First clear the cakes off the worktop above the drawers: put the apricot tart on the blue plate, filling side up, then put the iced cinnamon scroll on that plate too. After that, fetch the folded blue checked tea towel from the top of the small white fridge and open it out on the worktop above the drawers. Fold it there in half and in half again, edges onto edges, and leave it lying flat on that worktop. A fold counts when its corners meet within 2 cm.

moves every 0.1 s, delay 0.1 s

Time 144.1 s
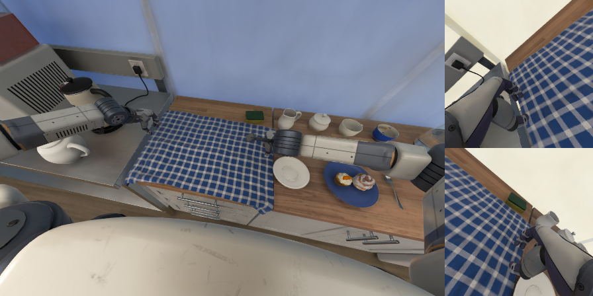C556 R543632339500600501521499598037t516521624i524573626m506573625r490540566l479539560e615568283 L412632369500600500480500402038t515479624i524427625m506427625r490460566l478461559e364556279

R501501482 L494501483499500500500
R501501492 L497501493
hold
hold
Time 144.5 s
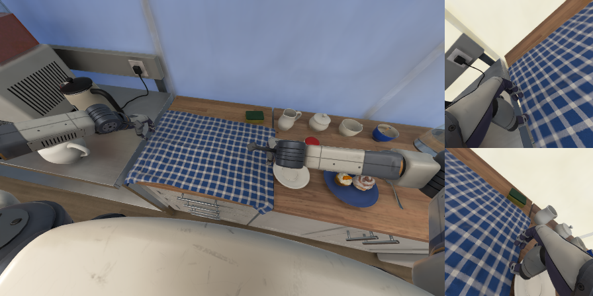C556 R544632329500600500522500598037t516521624i524573626m506573625r490540566l479539560e617569280 L409632360500600500480500402038t515479624i524427625m506427625r490460566l478461559e361554272

hold
R499501500 L500501500
R499506499 L500506500
R500512498 L500513500
R500519496 L500519500
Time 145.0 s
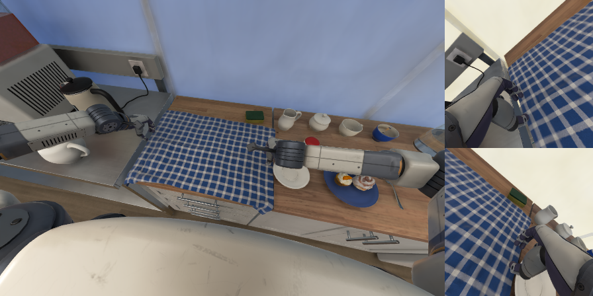C556 R544632329500600500522500598037t516521624i524573626m506573625r490540566l479539560e617569280 L409632360500600500480500402038t515479624i524427625m506427625r490460566l478461559e361554272

R500523494 L500522500
R499522494 L500521499
R499518496 L500518499
R500511498 L499511500
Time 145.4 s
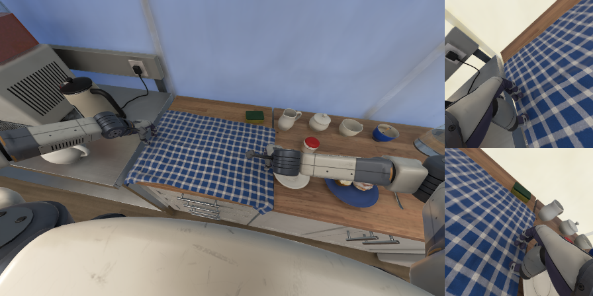C556 R543640328500600500522500598037t516521624i524573626m506573625r490540566l479539560e616573279 L409640360500600499480499402038t515479624i524427625m506427625r490460566l478461559e362556275

R500507499 L499508499
R500506499t499499501 L499507499
R500505500i499499500m500500501 L499506500
R500504500t499498501 L499505500
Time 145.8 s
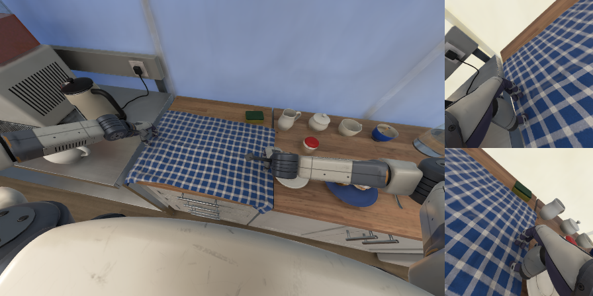C556 R543643328500600501522499598036t516522624i524574626m506573625r490540566l479539560e616575280 L409642361500600501480501402037t515479624i524427625m506427625r490460566l478461559e362557276

hold
Rt499497500i500499499 Lm500500501
Li499499501
Rt499496500m501500500
hold
Ri500500501
Rt500503501i500497501m500495501 Lt500495500i500506500m500505500
